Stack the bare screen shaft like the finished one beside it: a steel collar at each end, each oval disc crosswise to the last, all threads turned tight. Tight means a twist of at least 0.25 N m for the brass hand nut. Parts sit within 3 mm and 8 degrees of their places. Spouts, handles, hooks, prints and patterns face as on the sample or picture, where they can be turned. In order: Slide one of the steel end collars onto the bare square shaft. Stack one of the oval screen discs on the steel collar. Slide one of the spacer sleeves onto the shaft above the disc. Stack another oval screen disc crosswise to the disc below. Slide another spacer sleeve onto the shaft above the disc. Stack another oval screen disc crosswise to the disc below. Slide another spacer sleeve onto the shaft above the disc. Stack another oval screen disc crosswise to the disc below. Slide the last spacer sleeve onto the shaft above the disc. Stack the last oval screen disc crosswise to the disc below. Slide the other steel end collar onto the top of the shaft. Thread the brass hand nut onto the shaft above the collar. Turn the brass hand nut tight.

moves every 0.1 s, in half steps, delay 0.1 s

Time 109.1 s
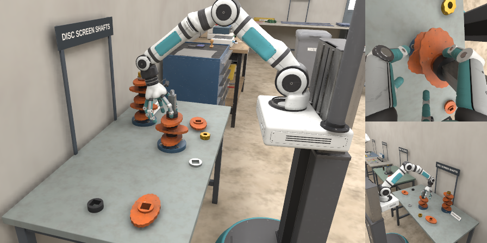C524 R477636572530595492505490401112t500435646i561486647m540547647r462553647l438480647e539520549

R498498501i512505499m510505499
Ri508502499m506505499
Ri503495500m498507500
Ri497490500m492507500
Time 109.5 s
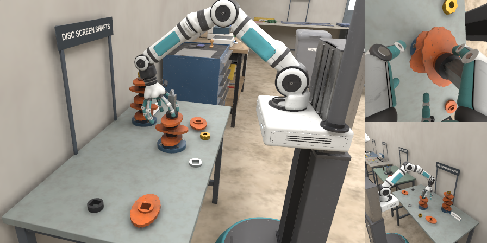C524 R475636573530595492505490401133t500426647i576492646m554552646r456560647l430477647e538521549

R493492503500502500500i496490500
R473478509503510500500i496492500m493503500
R451464509506520501500i497494500
R430458502508528504500
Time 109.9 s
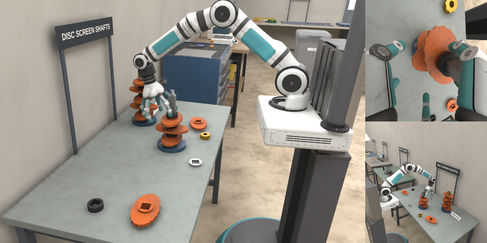C524 R473634573529595492502491400133t500426646i572481646m546559646r456560647l430477647e537522550

R424462489509534505500t500497500i502497500m501503500r498502500l497499500
R430472474511536507500t500493500i506498500m504506500r496505500l493498500
R442486460509536508500t500490500i509497500m506508500r494508500l490497500
R457496447508536509500t500490500i511497500m506509500r494509500l489496500
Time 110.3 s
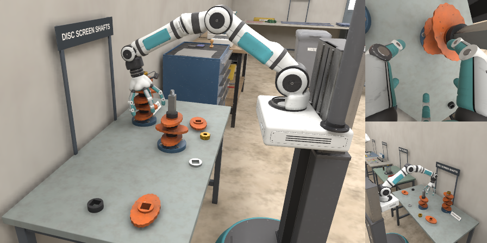C524 R459627572525596492482497402135t500424647i572477647m545561646r455561647l428477647e532528548

R473502437506536511500t500490499i511496499m506509499r494509499l490496499
R486504429504536512500t500488497i510497497m506509497r494509497l490497497
R499510422503536513500t500489495i510497495m506509495r494509495l490497495
R506512415502536512500t500489494i511497494m507509494r493509494l489497494
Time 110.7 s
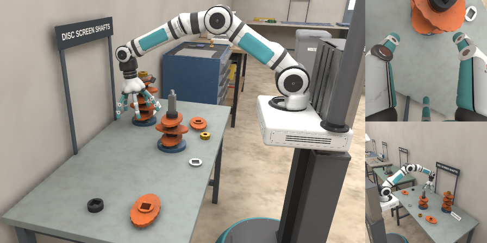C524 R450627558516598492453500412158t500409645i586472646m553574645r447574646l414472646e532526543

R511514412499536511500t500491494i509497494m506508494r494508494l491497494
R516516408499536511500i506498496m504505496
R518516404496536511500
R518516404493536508500
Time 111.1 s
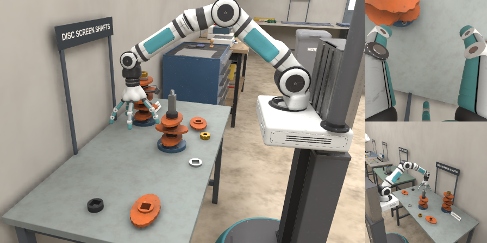C524 R451631539505599490431496427158t500397639i597469639m560583639r440583639l403469639e537519535

R516518405491536508500
R516520405489536506500
R518518404488536504500
R516520402487536503500
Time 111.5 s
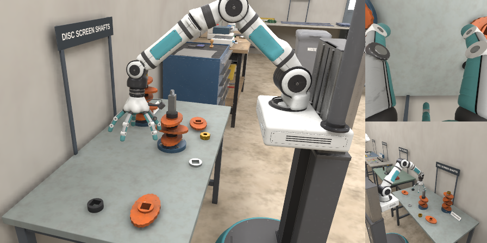C524 R454635517495599485415488449158t500396638i598468639m561584638r439584638l402468638e540514527

R516520402486534501500
R516520402483534498500
R519518402482534497500
R519518402483534495500
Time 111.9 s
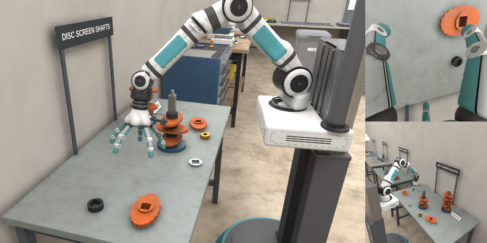C524 R457640496490597477405484475158t500396638i598468639m561584638r439584638l402468638e541514520

R518518404482532494500
R518520404482532491500
R519520405481532489500
R519518405480530488500
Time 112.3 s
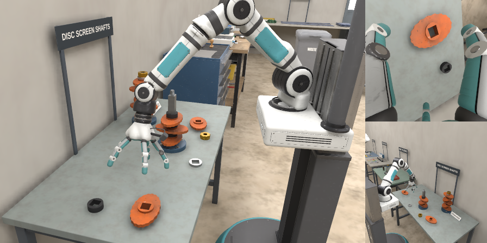C524 R460644474488594468401488502158t500396638i598468639m561584638r439584638l402468638e541516512

R516518408482530487500
R516518408482530487500
R517518409482528484500
R515518411482528484500
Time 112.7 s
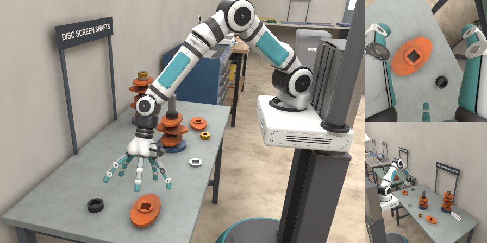C524 R464649453488590459403499526158t500396638i598468639m561584638r439584638l402468638e539520504

R514516422485526484500
R512510444488518489500
R508504468492510493500
R504500486
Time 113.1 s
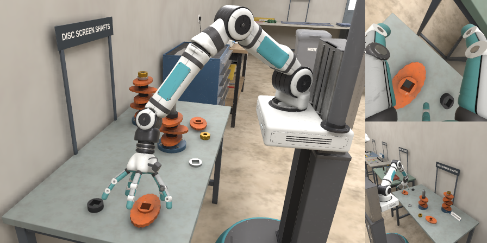C524 R466652437490587452410513541158t500396638i598468639m561584638r439584638l402468638e538525497

hold
hold
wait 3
R501496504
hold
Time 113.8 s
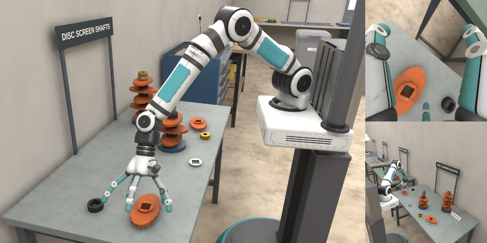C524 R467653434491586450411515544158t500396638i598468639m561584638r439584638l402468638e537526496

hold
hold
R501514502
R501530502499502498500
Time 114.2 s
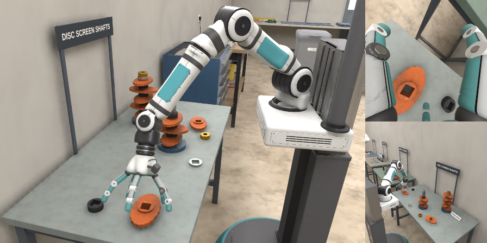C524 R466653434491586450411515543158t500396638i598468639m561584638r439584638l402468638e537526496

R501538502
R501538502t500502501i498500501m499498501r502497502l501500501
R503530503t500505504i495501504m497495504r504494505l505502504
R503518503t500509506i492502506m495493506r506491507l508503506
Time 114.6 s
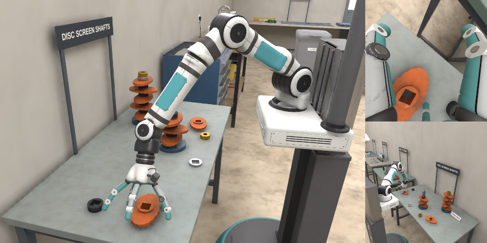C524 R466662434491586450412516544158t500397638i597468639m560583639r440583639l402468639e534531495

R503506507t500510507i490503507m493491507r507490507l510503507
R506498513t500511505i489504505m493490505r507490504l511504505
R506496513t500509503i488504503m493490503r500500499l504501501
R503496510t500508501i494502501m495493501r497502498l500501499
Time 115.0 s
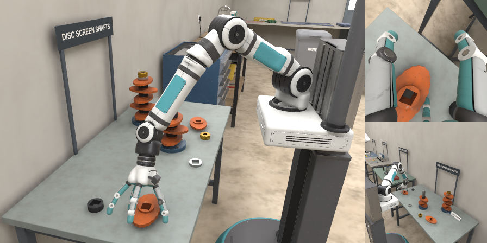C524 R467663436491586450412516544158t500409646i586472646m553573646r448574646l412470645e533532495

Ri497501500l498501499
Rt500503500i498501500r497501499l497500499
Rt500495499i493502502m496494502r503495502l504502502
Rt500507503i475508504m485479504r514480507l522508507
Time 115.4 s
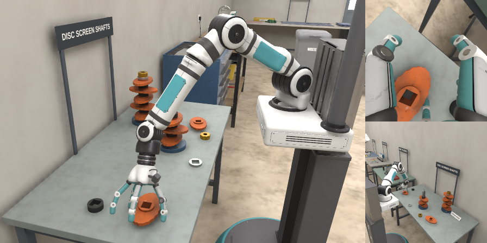C524 R467663437491586450412516544158t500416647i580474647m549567646r444578643l410470644e533532496

Rt500523505i455515501m472462501r527462508l544515508
Rt500536504i445518494m466454493r534451503l556520503
Rt500523502i467511495m479472494r521461502l540520501
Rt500482495i538488497m524533498r481502496l483509496
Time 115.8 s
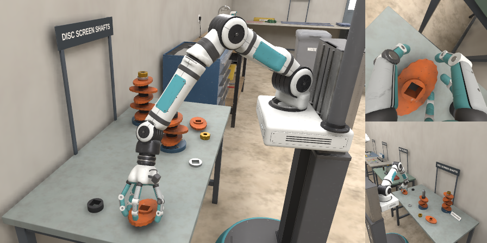C524 R467663437491586450412516544104t500435651i541487649m525534649r469566649l437465650e533532496

Rr469506495l470512495
Rr468507493l468512493
Rt500492498r482502495l483509494
Rt500497500r490498498l493508497
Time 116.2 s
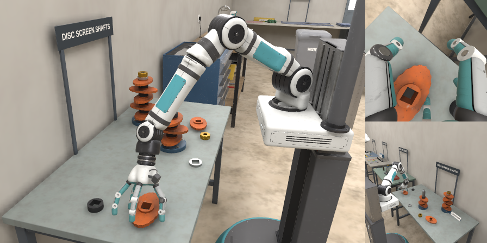C524 R467663437491586450412516544148t500419647i573477648m545562648r450573644l417470645e533532496

Rr495494501l499507500
R503494503i501499500r499492502l504507502
R503476507503506500500t500501500r502490504l508507504
R504452517506512501500t500501500r504488504l510507505
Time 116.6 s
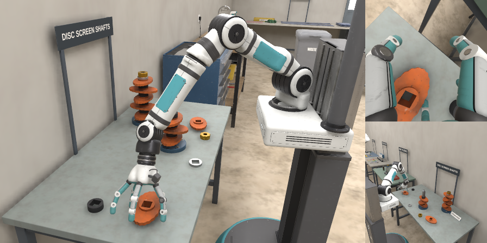C524 R467663437491586450412516545158t500416647i579474646m549567647r442575642l408473641e534531496

R504432537507518499500r505487505l513507506
R506426562509524498500r506486505l513508506
R507428579509528498500r505485505l513509505
R508432586507528499500r504484505l513511505
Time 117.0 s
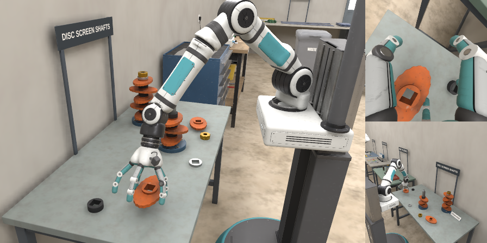C524 R467649447484588456420514558154t500417647i579474646m549567647r448573644l415471644e540520500

R509436588507528499500r503484504l512512504
R507438589507528499500r502483504l512513504
R507440589504528499500r501482504l512514504
R507442592504528499500
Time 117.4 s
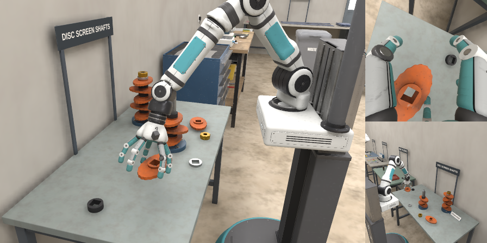C524 R468636466475590464434511574152t500417647i579474646m549567647r452572646l419470646e551508509

R508442593504530499500r500481503l511515503
R508442593504530499500l511516503
R507444592503530500500r499480503l511517503
R507446592502530499500
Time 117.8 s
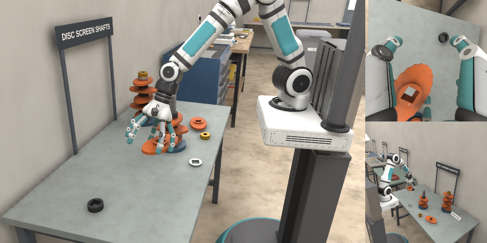C524 R469624485469591472452510587151t500417647i579474646m549567647r454571646l421470646e562499518

R508444593502532499500r498479503l511518503
R508444593502532499500l511519503
R510444592502532499500r497478503
R507444592502532499500l511520502
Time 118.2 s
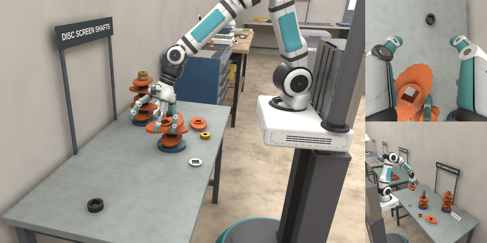C524 R470614503464591479471510595151t500417647i579474646m549567647r454571646l421470646e573494524

R507446592500532500500r496477502l511521502
R508446593500532500500r496476502l511522502
R508448596500532500500l511522502
R508450596501534502500r496475502l511523502
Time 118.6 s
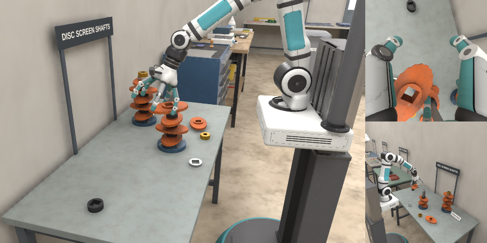C524 R472601525459591489497511599151t500417647i579474646m549567647r453571646l421470646e583491528

R507456597501534502500r495474502l512524502
R508460599500534500500r495473502l512525502
R507466602498536501500r495472502l512526502
R509474603500536503500r495471502
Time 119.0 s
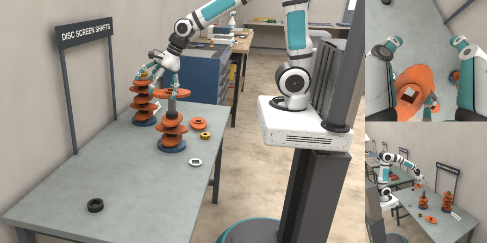C524 R473592546457590499522512597151t500417647i579474646m549567647r453571646l421470646e589490529

R510484605500536503500r494471502l512527502
R507490602498534504500r494470502l512528502
R507496582500528503500r494469502l512529502
R505500555501518502500r494468502
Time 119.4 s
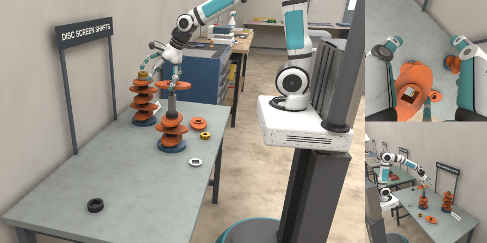C524 R474589568455589509546515588151t500417647i579474646m549567647r453571645l420471646e589490531

R504500527501510502500r494467502l513530502
Rr493466502l514530502
Rr493465502l515531502
hold
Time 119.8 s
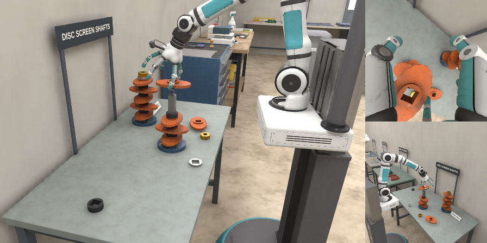C524 R474590574455588512551515585151t500417647i579474646m549567647r452571645l419471645e588490533

R503498500r493464502l516532502
R503500500r493463502l517533502
R500508500500498500500r493462502
R496518498r494461502l518534502
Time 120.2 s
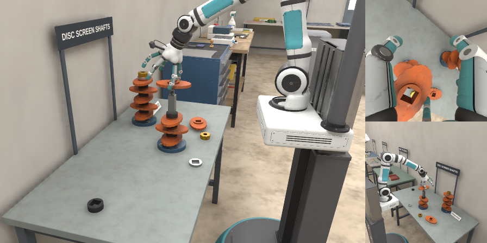C524 R474590574455588512551514585152t500417647i579474646m549567647r451572645l419471645e588490533

R497528500r495460502
R500534500r495459502l519535502
R503534500r495458501l519536501
R503534500r495457501l520537501
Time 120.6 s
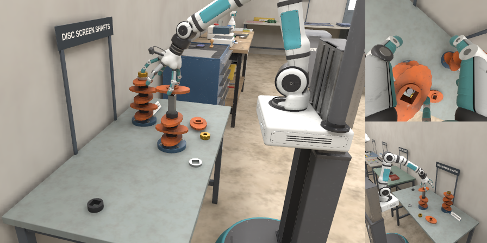C524 R473597573454588512550514585152t500417647i579474646m549567647r450571646l418471645e585491534

R503538500497500497500l521537501
R500542500497500490500r495456500l521538501
R496546501494500479500r495456500l522539501
R493546503492500471500r494455500
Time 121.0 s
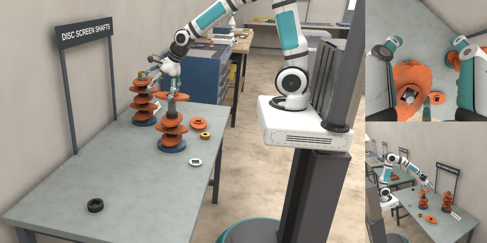C524 R473606573459591511551513585151t500417647i579474646m549567647r452571646l418471645e579493536

R493544503492500468500r493455499l523540500
R493542503492500468500r493454499l523541500
R494544502492500468500
R494548502492500468500r492453499l524542500
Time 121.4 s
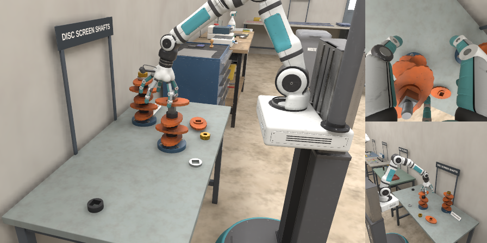C524 R472615574478597506553507585151t500417647i579474646m549567647r453570646l419471646e566498541

R494548502491500473500l524543499
R497542503493500482500r492453499
R498530501498500491500l525543499
R500518500
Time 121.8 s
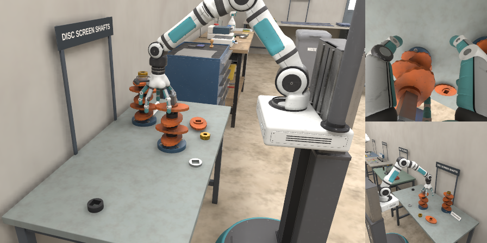C524 R471626574499600500554501584150t500417647i579474646m549567647r454570646l419471646e553507545

R501508502l526543499
Rr493452499
Rl527544499
hold
Rt500498500i501500500m501501500r497498501l500503501
Rt500495500i505499500m503504500r494501501l497502501
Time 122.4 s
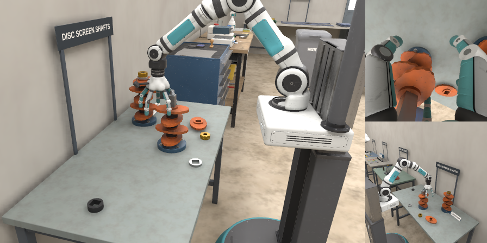C524 R471628574500600500554500584150t500417647i579474646m549567647r454570646l419471646e551508545

Rt500492499i508498499m505507499r491504499l493502500
Rt500490497i510497497m506508497r490505497l490502498
R503496500t500489495i510497495m506509495r488507494l488501495
Rt500488494i511496494m506509494r488510492l486499492
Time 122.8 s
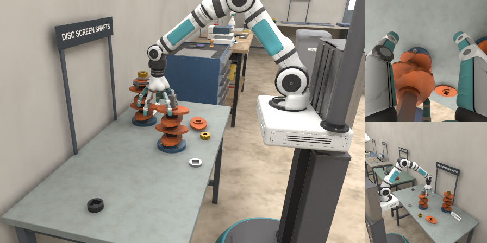C524 R471628574499600500553500584158t500408645i588472645m554574645r445577644l410471645e551508545

Rt500489493i511496493m507510493r491510491l486497490
Rt500489492i511496492m507510492r496508493l491496492
Rt500489491i512496492m508510492r497507494l492495494
Rt500489490i513496491m508510491r496509493l492495493
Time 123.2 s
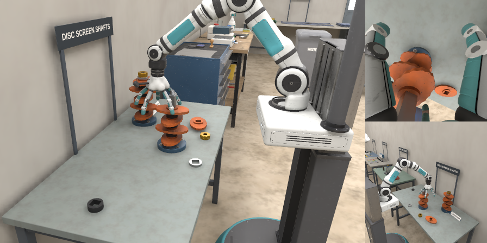C524 R471628574499600500554500584158t500393636i600467637m562586637r435587635l396468635e551508545

Rt500491492i510497493m506508493r496508494l492496494
hold
Rt500501500i499500500m499499500r500499500l501501501
R487486500501498502500t500505504i494502504m496495504r503496503l506502504
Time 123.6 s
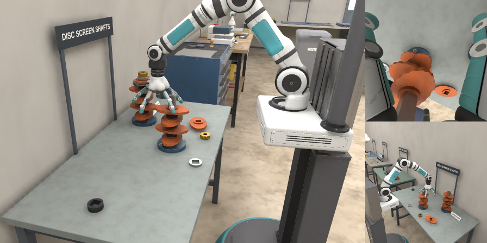C524 R471628574499600500553500584158t500383627i611464630m569594630r431595629l388464629e551508545

R467472501503496503500l506502504
R446460484505492503500t500505505i495502503m498497502r503496503l505502503
R431456463508486507500t500501501i498501502r501498502l502500502
R430464438508484509500t500510506i485505509m490486509r509487509l515505509
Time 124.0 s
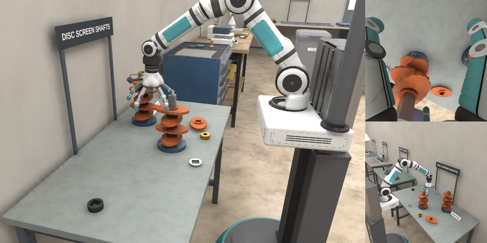C524 R464623573498600502551499586158t500389632i605466633m565589633r434591632l394466633e550509544

R437476422506484511500t500502502i498500501m499498501r501498501l502501501
R448490413504484512500t500505504i497501502m498498502r502497502l503501502
R454502408503482513500t500505504i499500501m500499501r501499501l501500501
R460514406500484513500t500509507i493502505m496495505r504495505l507502505
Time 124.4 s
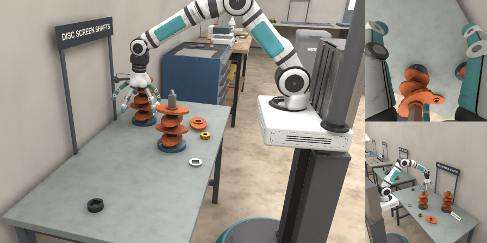C524 R449618555489599507539498592158t500394636i599468637m561584637r438586636l400468637e546510537

R465520405500486513500t500510507i490503507m494492507r506492507l510503507
R470524406500486513500t500510507i489504507m494492507r507491507l511504507
R472528407497486513500t500510505i489504505m493491506r507490506l512504506
R472532407497488513500t500509503i489504503m493491503r507490504l512504503
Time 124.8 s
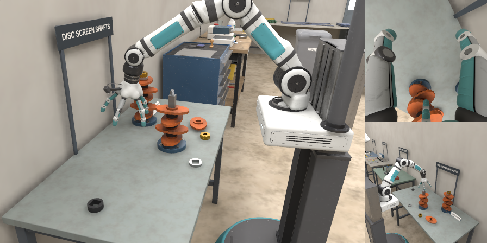C524 R441623534480598505528501596158t500406645i589471645m556577644r444577644l410471644e543512529

R472534407497488513500t500508501i490503501m493490501r507491502l510503501
R473534406496488511500i491503500m494491500r506492501l509503500
R473534409496488511500t500503500i491503500m494492500r505493500l509503500
R474536410496488511500t500504500i491503500m494492500r505492500l510503500
